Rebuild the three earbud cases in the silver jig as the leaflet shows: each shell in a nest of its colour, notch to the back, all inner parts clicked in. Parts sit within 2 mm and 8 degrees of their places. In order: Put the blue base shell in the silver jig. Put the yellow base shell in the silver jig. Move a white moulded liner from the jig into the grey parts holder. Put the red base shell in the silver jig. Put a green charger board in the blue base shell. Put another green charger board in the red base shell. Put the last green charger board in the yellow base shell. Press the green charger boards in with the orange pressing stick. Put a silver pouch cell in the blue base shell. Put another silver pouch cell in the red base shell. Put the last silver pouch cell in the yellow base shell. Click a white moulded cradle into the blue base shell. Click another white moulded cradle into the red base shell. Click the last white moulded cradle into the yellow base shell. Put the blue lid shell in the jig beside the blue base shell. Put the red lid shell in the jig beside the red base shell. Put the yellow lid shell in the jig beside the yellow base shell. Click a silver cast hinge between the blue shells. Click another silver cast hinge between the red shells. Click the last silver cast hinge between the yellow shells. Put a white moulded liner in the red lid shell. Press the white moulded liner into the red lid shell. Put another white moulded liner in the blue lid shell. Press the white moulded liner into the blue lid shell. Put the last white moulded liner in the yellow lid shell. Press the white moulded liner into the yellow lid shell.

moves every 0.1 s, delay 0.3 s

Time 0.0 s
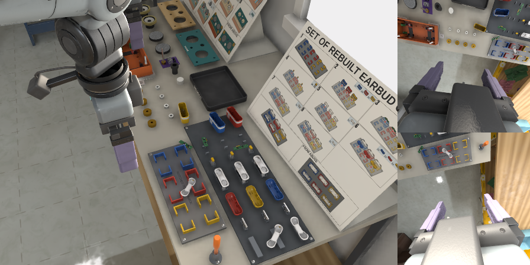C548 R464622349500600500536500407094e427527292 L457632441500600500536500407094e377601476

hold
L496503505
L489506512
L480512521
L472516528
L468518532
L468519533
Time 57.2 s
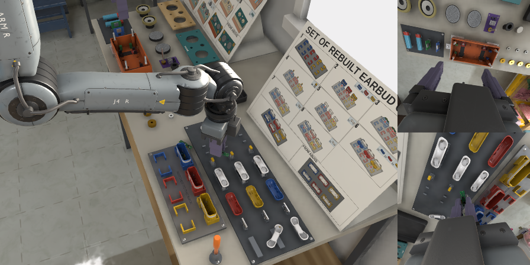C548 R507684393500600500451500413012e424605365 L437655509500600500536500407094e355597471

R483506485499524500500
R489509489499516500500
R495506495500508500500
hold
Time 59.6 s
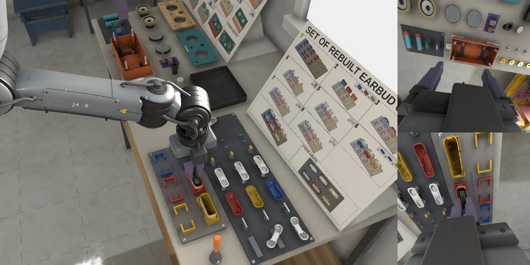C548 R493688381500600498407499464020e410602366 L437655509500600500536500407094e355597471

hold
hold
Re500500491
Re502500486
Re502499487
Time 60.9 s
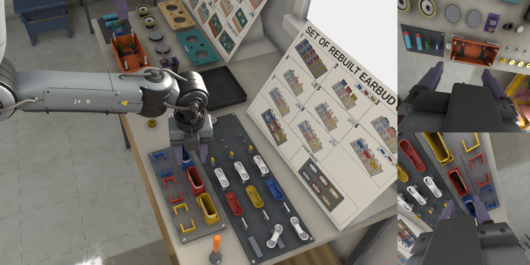C548 R492686391500600499400500496048e410602362 L437655509500600500536500407094e355597471

R496504530500528500500
R497508524501522500500
R498512516501514500500e503501514
R498514508500508500500
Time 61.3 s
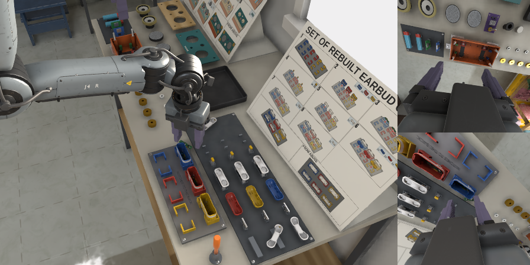C548 R490686406500600500410500543048e414604367 L437655509500600500536500407094e355597471

R500512502
hold
R500501501500500500500
hold
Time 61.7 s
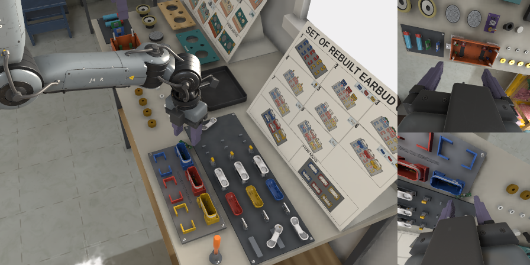C548 R489691411500600500420500560048e416604373 L437655509500600500536500407094e355597471

hold
R500505499
R500511499
R500511500
R500508501
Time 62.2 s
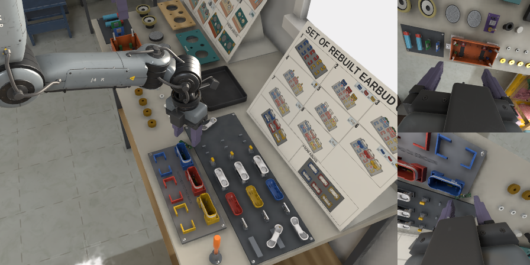C548 R489692412500600500420500560048e416604374 L437655509500600500536500407094e355597471

hold
R500501500
R500500499500500500488
R500500500
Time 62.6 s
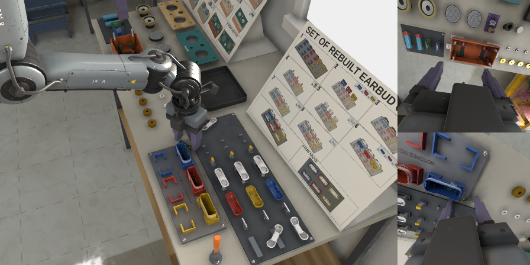C548 R489697412500600500420500560048e416604376 L437655509500600500536500407094e355597471

hold
hold
hold
hold
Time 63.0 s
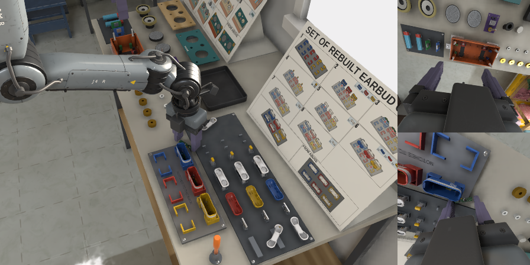C548 R489697412500600500420500560048e416604377 L437655509500600500536500407094e355597471

R500500500500500500495
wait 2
R501486497500497500500
R501473494500492500500
R502472486500481500500
R503478479500471500500
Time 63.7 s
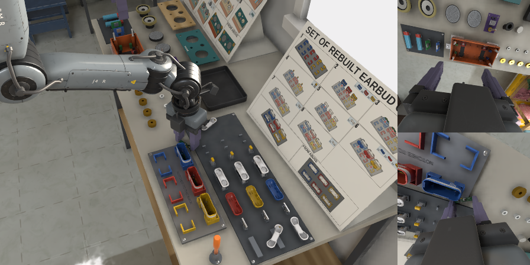C548 R489696412499600500420499559040e417604377 L437655509500600500536500407094e355597471

R505486475500466500500
R505494474500465500500
R505498475500465500500
R505499475500465500500
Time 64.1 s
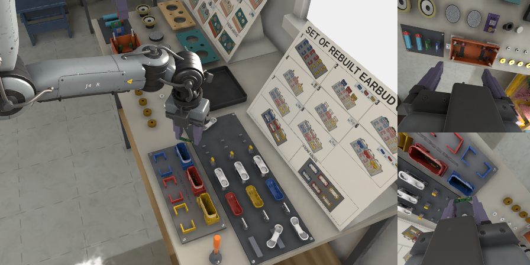C548 R490685405500600500404500529040e414604366 L437655509500600500536500407094e355597471

R505500475500465500500
R504500475500466500500e499498493
R504500475500466500500
R505500474500465500500
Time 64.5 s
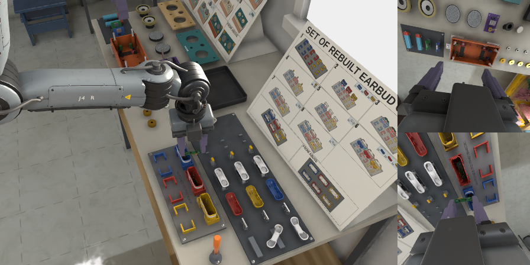C548 R493684393500600500403500475040e412603362 L437655509500600500536500407094e355597471

R505501475500465501500
R505500476500465501500
R506499475500465500500
R505500474500465500500
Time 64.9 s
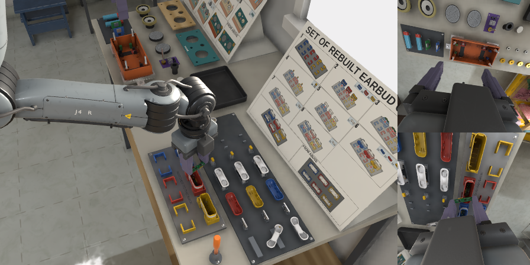C548 R495684382500600500430500429040e412602359 L437655509500600500536500407094e355597470

R505501474500465500500e512500483
R505501476500466500500
R505501476500467500500
R504503478500469500500
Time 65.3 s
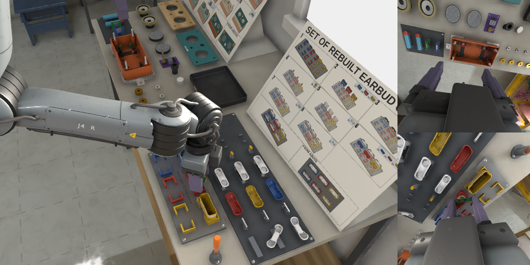C548 R497684371500600500477500403040e415602356 L437655509500600500536500407094e355597470

R503506482500476500500
R502508488500484501500
R501506495500492500500
hold
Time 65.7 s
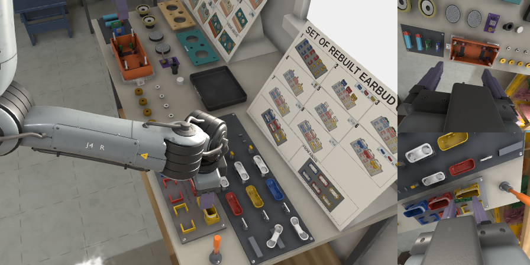C548 R499685361501600500526500403040e421601346 L437655509500600500536500407094e355597470

hold
hold
hold
hold
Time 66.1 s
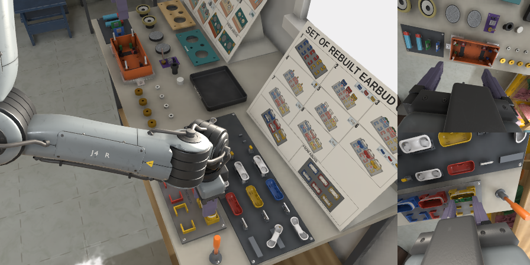C548 R499687359500600500536500407040e424600340 L437655509500600500536500407094e355597471

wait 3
R500503500
R499505500
hold
R500501499
hold
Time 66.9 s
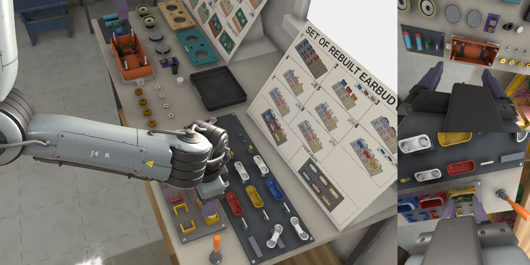C548 R499688359500600500536500407040e424600340 L437655509500600500536500407094e355597471

hold
hold
R500500500500500500510
R500500500500500500504
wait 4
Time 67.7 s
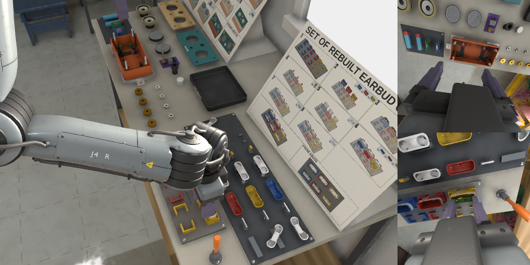C548 R499688358500600500536500407040e424600340 L437655509500600500536500407094e355597471

hold
hold
R501486499500500500480
R501474496
R501476494
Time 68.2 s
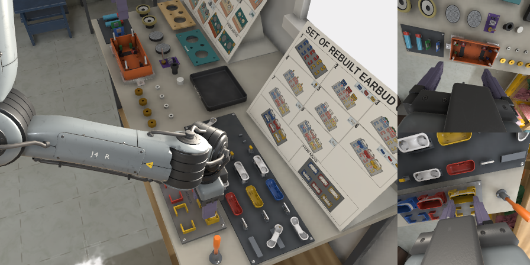C548 R499688358500600500536500407044e424600340 L437655509500600500536500407094e355597471

R501481493
R502483493
R503484494e509508523
R507483493499500499500e509512551
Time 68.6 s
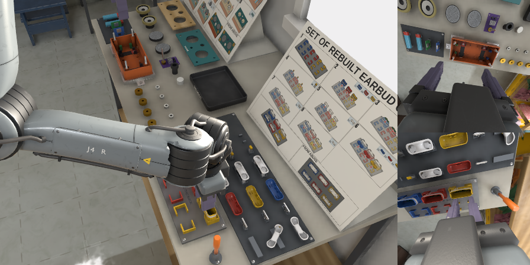C548 R500680357501600500536500407024e423601344 L437655509500600500536500407094e355597471

R505484488499500500500e512512577
R502488474500500502500e523506567
R504491461e528501534
R507496457e520501504
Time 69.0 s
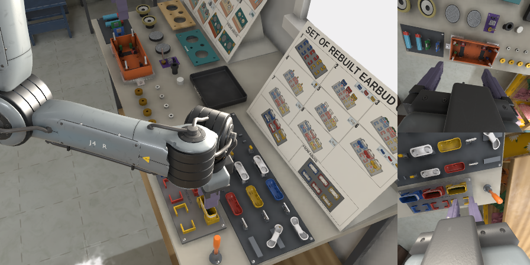C548 R502672353502600500536499407024e425605357 L437655509500600500536500407094e355597471

R507502465e508501488
R504506477e499500481
R503507486e494499482
R501505493e494499490
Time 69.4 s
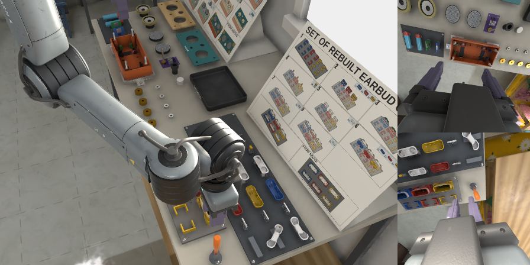C548 R504669339500600500536500407024e435607375 L437655509500600500536500407094e355597470

R500502498e497499497
R500500500500500500500e499499499
Re500499499
hold
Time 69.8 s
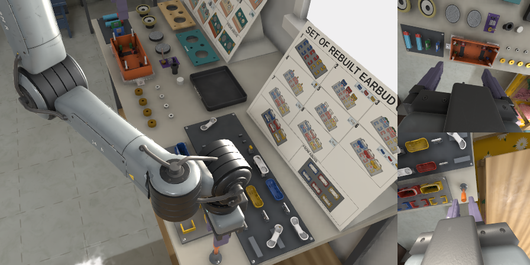C548 R505671332500600500536500407024e434607369 L437655509500600500536500407094e355597471

R500500500
R501502501
R501507500
R500511500
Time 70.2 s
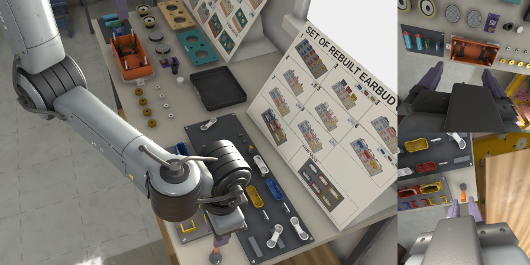C548 R505671332500600500536500407024e434607369 L437655509500600500536500407094e355597471

R499512500
R500512500
R500511500
R500511500
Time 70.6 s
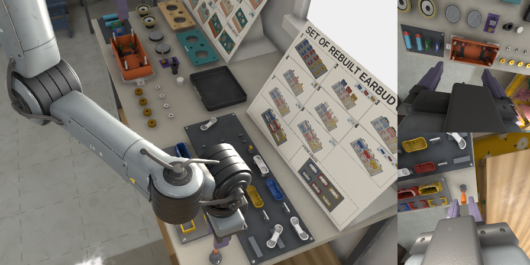C548 R506674332500600500536500407024e432606365 L437655509500600500536500407094e355597471

R500511500
R500509500
R500505500
hold
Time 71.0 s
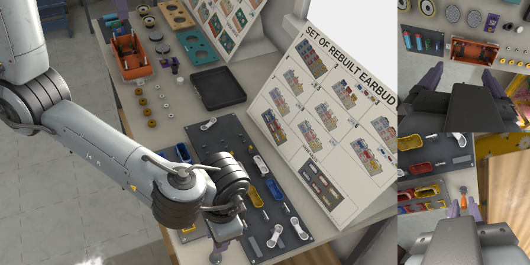C548 R505679332500600500536500407024e429605359 L437655509500600500536500407094e355597471

hold
R500500500500500500483
hold
hold
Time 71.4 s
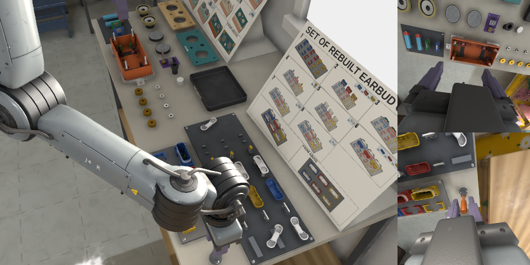C548 R505682332500600500536500407024e428605356 L437655509500600500536500407094e355597471

hold
hold
hold
hold
hold
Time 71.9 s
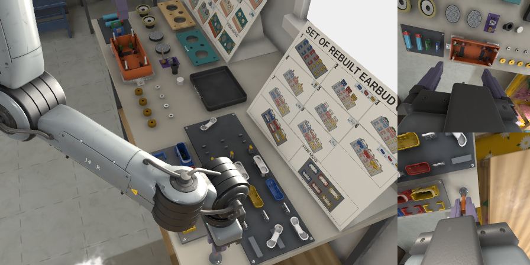C548 R505682332500600500536500407013e428605356 L437655509500600500536500407094e355597471

R500489500
R500478501
R500471506
R499469513
R496476528
R494485542
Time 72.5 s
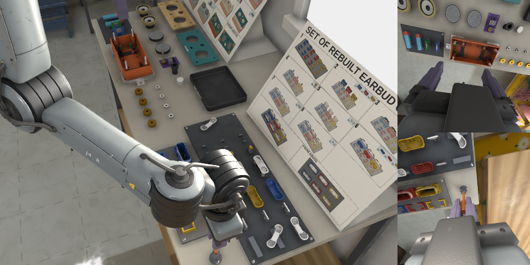C548 R505675332500600500536500407013e430606361 L437655509500600500536500407094e355597471

R493494546
R494501543
R496508532
R498514521
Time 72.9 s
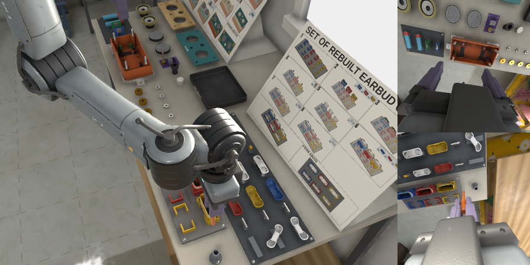C548 R503666347500600500536500407013e432606380 L437655509500600500536500407094e355597471

R499518510
R499520504
R500519501
R500517500
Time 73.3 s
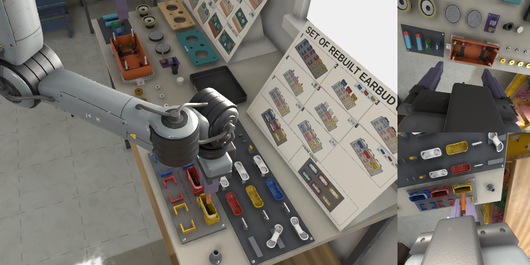C548 R502670359499600499536500407013e423605375 L437655509500600500536500407094e355597471

R500513499
R500509499
R500505500
hold
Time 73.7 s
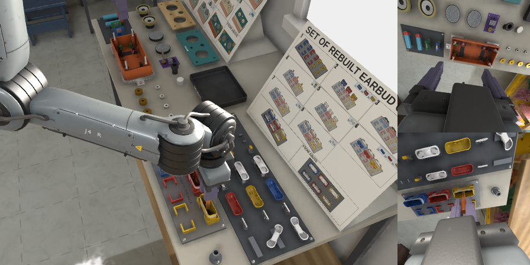C548 R501678360499600500536500407013e421605361 L437655509500600500536500407094e355597471

hold
R499499500
R499495500
R500488499
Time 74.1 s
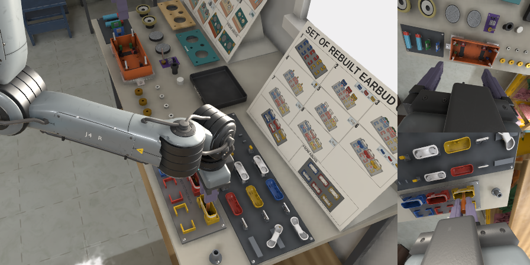C548 R502679360500600500536500407013e421604359 L437655509500600500536500407094e355597471

R501482501
R498478507
R494478514
R489484528
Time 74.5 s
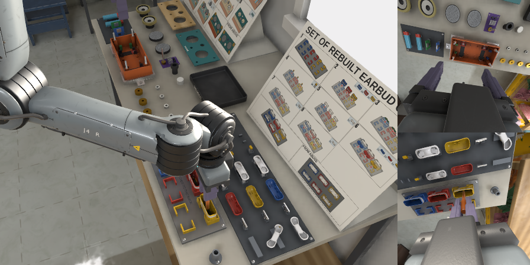C548 R501676359500600500536500407013e420605362 L437655509500600500536500407094e355597471

R486492538
R487502535
R490510526
R495515514
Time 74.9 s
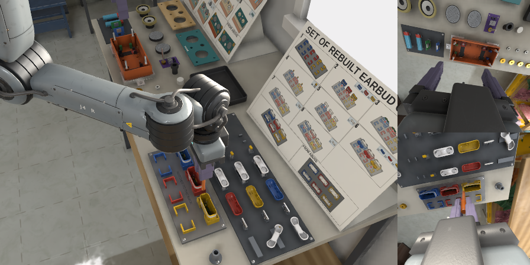C548 R498668369500600500536500407013e419604376 L437655509500600500536500407094e355597471

R497519506
R499520502
R500518500
R500513499
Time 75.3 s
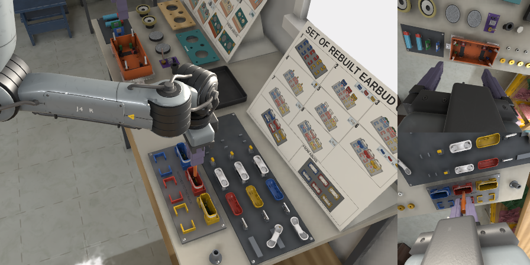C548 R494672378500600499536499407013e414603365 L437655509500600500536500407094e355597471

R500509500
R500505500
hold
hold
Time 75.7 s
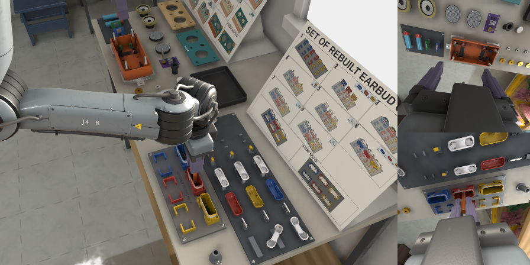C548 R494679379500600500536500407013e416602354 L437655509500600500536500407094e355597471

R500499500
R500495500
R500488500
R500482501
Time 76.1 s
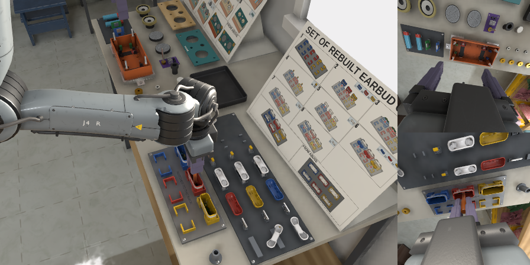C548 R494679379500600500536500407013e417602353 L437655509500600500536500407094e355597471

R498478507
R494477514
R489484528
R485493538
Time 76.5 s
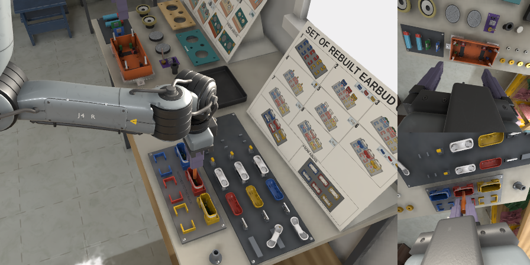C548 R494673379500600500536500407013e414603359 L437655509500600500536500407094e355597471

R487502535
R490509526
R494516515
R498519506
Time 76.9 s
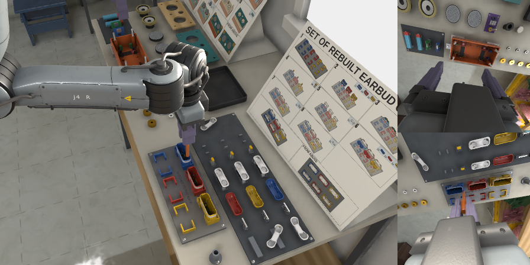C548 R489668392500600499536499407013e411602365 L437655509500600500536500407094e355597471

R500519501
R500517500
R500514500
R500510500e510500490
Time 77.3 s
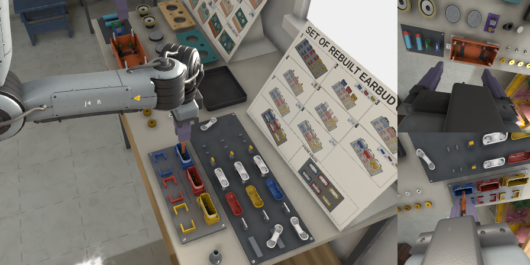C548 R487675398500600499536500407013e416602354 L437655509500600500536500407094e355597471

Re507500494
hold
hold
hold
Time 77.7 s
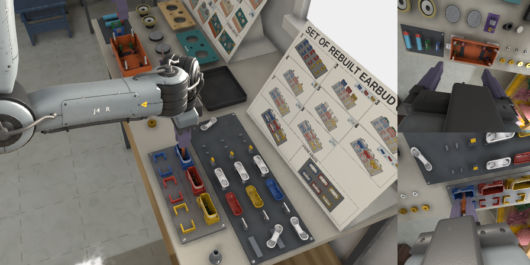C548 R487679398499600500536500407013e421602348 L437655509500600500536500407094e355597471

Re505500495
Re513499491
Re519499487
Re524498484
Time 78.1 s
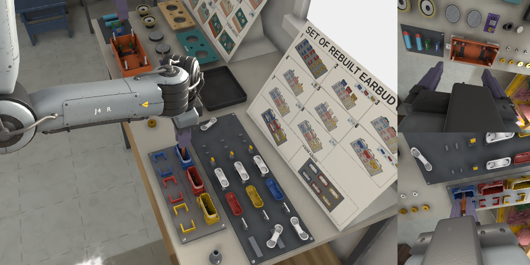C548 R487679398500600500536500407013e422602347 L437655509500600500536500407094e355597471

Re526496482
Re528494480
Re530493480
Re532491480
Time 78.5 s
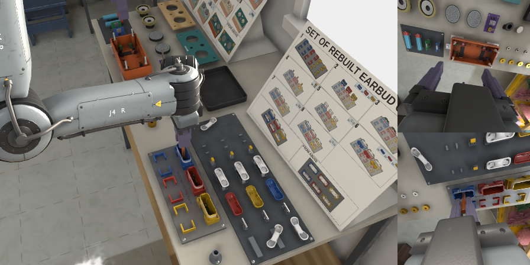C548 R487679398499600500536500407013e428602344 L437655509500600500536500407094e355597471

Re533489481
Re533488483
Re533487485
Re533487487
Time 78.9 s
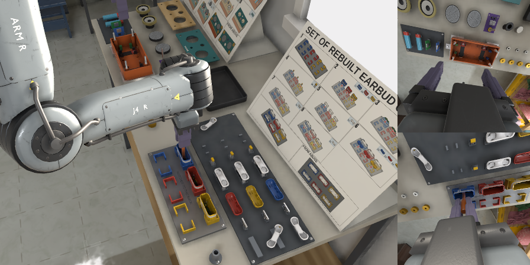C548 R487679398499600500536500407013e441599336 L437655509500600500536500407094e355597471

Re532486490
R500501499e526488493
R500498499e516492496
R500492499e508496498
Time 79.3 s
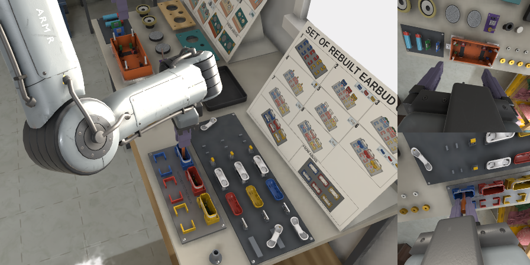C548 R487679398499600500536500407013e455594330 L437655509500600500536500407094e355597471

R500484500e504497500
R501479497e504496498
R503476491e512489491
R507479477e520475478
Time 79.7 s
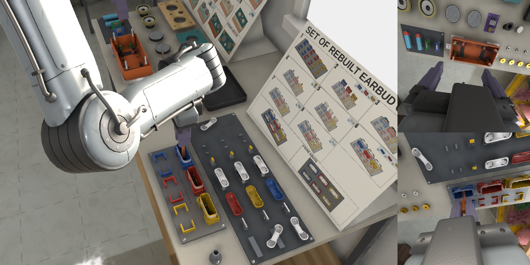C548 R487677397500600500536500407013e463590327 L437655509500600500536500407094e355597471

R512487460e517464466
R514494449e505461461
R513498447e496463463
R514500448e492465468
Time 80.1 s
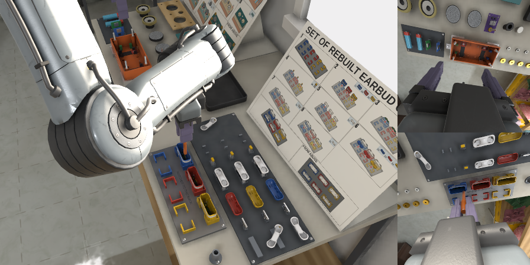C548 R489668390500600500536500407013e468584322 L437655510500600500536500407094e355597470

R515500448
R515500448
R515500448
R515501449
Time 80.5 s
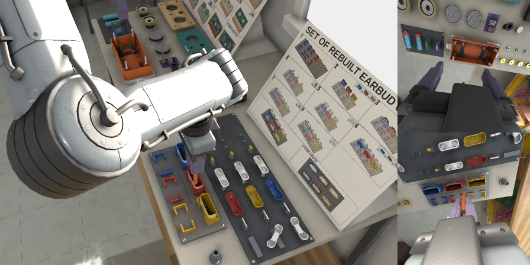C548 R495667367499600500536500407013e468568306 L437655509500600500536500407094e355597470

R514502451
R511504460
R508508472
R504513484
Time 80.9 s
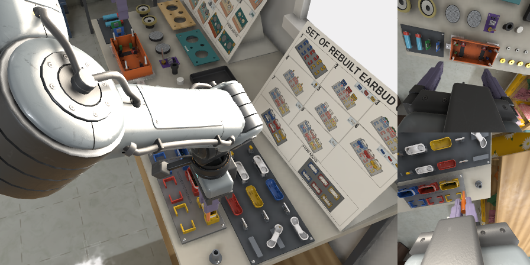C548 R502667344500600500536500407013e467552298 L437655509500600500536500407094e355597470

R502516492
R501513496
R500506498
hold
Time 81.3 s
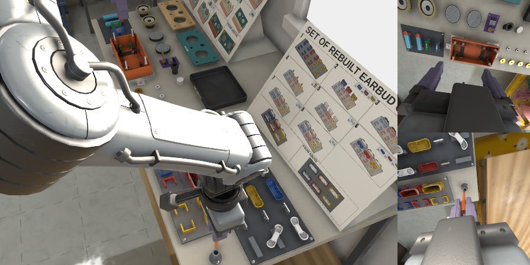C548 R505671333500600500536500407013e467548296 L437655509500600500536500407094e355597471

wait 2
R500501500
R500503500
R500504501
R500505501
